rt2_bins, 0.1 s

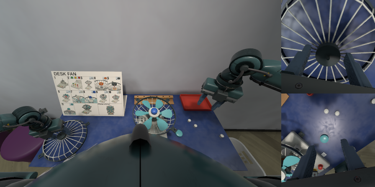R 353 -299 1041, 0 0 -100, -50 -87 0, 47. L 283 435 856, -1 0 -100, 33 -94 0, 62. Base. Head 0 48. Camera 108 0 1389, 67 0 -74, 0 -100 0

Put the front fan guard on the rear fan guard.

0 128 128 128 128 128 128 145 128 128 128 128 128 128 203 128 128 128 128 128
